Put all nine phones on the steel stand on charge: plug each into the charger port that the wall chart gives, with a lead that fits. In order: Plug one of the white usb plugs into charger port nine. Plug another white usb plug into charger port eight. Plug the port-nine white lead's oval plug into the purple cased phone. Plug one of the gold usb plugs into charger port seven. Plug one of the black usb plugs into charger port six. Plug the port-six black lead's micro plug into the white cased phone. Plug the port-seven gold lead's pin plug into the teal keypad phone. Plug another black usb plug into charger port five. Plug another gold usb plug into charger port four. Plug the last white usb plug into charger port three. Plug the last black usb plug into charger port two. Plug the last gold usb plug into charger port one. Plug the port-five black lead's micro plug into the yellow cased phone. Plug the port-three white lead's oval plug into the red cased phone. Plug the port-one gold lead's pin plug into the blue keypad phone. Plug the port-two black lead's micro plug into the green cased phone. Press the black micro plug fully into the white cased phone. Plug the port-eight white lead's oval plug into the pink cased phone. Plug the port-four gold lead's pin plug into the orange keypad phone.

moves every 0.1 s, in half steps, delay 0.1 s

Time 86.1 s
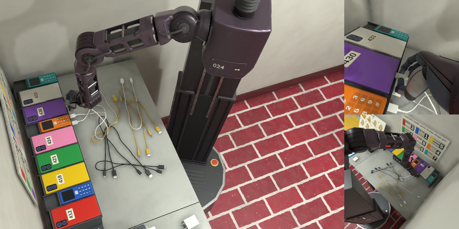C557 R433838463460590483472506596001t513529590i517548592m505538553r492536547l482535543e463733451

Rt500492500i498509499m500499502r500500501l500500501
R504498500t502492501i499509499m500499506r500498505l501498502
R508496502502498500500t502496500i499505499m500498506r500499504l500498505
R514492505502496500500m500499506r500499503l500499503
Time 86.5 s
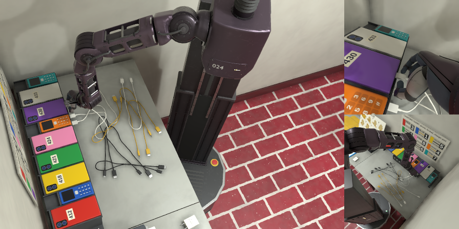C557 R433838463460590483472506596012t512522590i514556592m505537555r492535548l482534544e463733451

R524486507502494500500t501501500i500499500m500500504r500500502l500500502
R533482514504492500500m500501503l500500501
R549476521506490502500r500500502
R561470527506486502500l500500501
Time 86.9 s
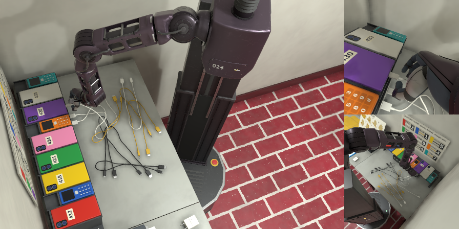C557 R438836464461590483468504595012t514521590i514557591m505536561r492534552l482533547e462731453

R555472525504488500500r500500502l500500501
R541480520504492500500l500500501
R521488511r500500502l501500501
Rl501500501
